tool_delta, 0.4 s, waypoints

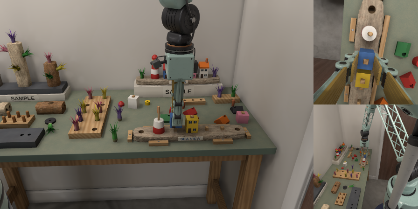R 68 457 783, -1 100 0, -4 0 100, 35. Base. Camera 544, 0 46 89, 100 1 0

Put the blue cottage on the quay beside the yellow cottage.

R500500504500500500465 B500500500
